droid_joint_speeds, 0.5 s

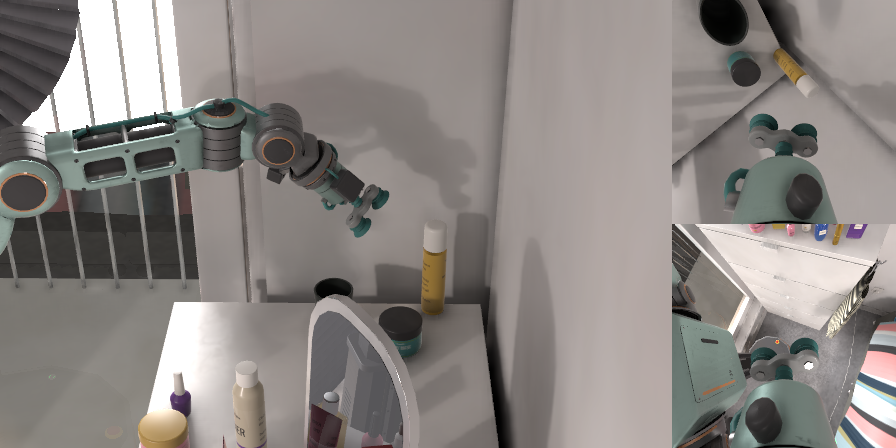R joints 144 40 93 110 63 -51 113, 377 -78 239, 9 56 -82, 99 -17 -1, 40. L joints 157 28 -57 58 -10 -43 -53, 453 828 225, 38 56 -73, -6 81 59, 40. Torso joints 827. Camera 1395 -118 1091, -61 57 -55, 69 73 -1

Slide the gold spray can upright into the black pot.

[0.00, 0.00, 0.00, 0.00, 0.00, 0.00, 0.00, 0.00, -0.06, 0.31, 0.37, -0.38, 0.53, -0.11, 0.97, 0.00, 0.000]
